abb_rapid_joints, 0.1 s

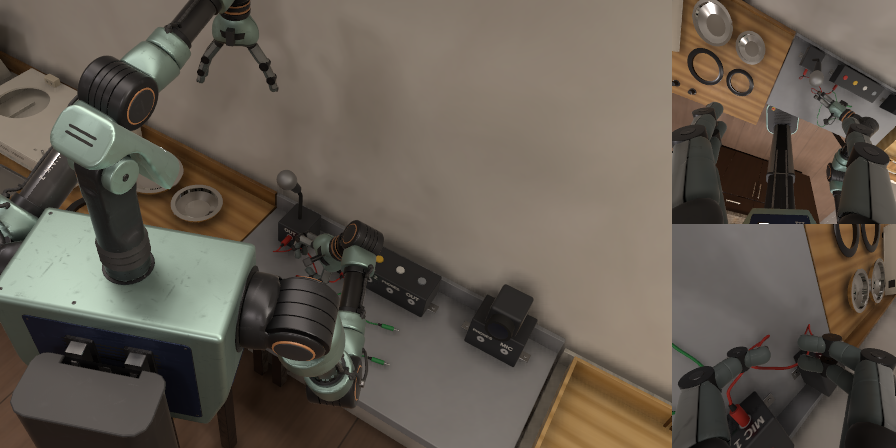R joints 11 10 94 45 -87 -45, 532 -160 100, 25 58 -78, 57 56 60, 26, tips 0 -22 130, 12 21 131, -12 21 131. L joints 111 -21 4 8 -113 113, 623 10 534, 0 0 -100, 0 -100 0, 126, tips 0 75 145, 12 -74 147, -12 -74 147. Torso joints 870. Base. Camera -461 -329 1327, 68 7 -73, 17 -98 7
T_ROB_R: MoveAbsJ [10.7,9.9,93.6,45.2,-86.7,-45.0], vmax, fine, tool0;
T_ROB_R: g_MoveTo 26.3;
T_ROB_R: Set_thumb [0.0,-22.1,129.8];
T_ROB_R: Set_index [11.5,21.3,130.6];
T_ROB_R: Set_middle [-11.5,21.4,130.8];
T_ROB_L: MoveAbsJ [111.0,-20.9,3.6,7.8,-113.2,112.6], vmax, fine, tool0;
T_ROB_L: g_MoveTo 126.1;
T_ROB_L: Set_thumb [0.0,75.1,145.4];
T_ROB_L: Set_index [11.5,-74.1,146.5];
T_ROB_L: Set_middle [-11.5,-74.1,146.5];
Set_torso [870.1];
Set_base [0.0,0.0,0.0];

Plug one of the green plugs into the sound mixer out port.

T_ROB_R: MoveAbsJ [8.4,13.0,97.4,43.5,-90.1,-35.5], vmax, fine, tool0;
T_ROB_R: Set_thumb [0.0,-22.3,129.9];
T_ROB_R: Set_index [11.5,21.4,130.6];
T_ROB_R: Set_middle [-11.5,21.5,130.7];
T_ROB_L: MoveAbsJ [110.9,-20.9,3.7,7.8,-113.2,112.6], vmax, fine, tool0;
Set_base [0.1,0.0,0.0];
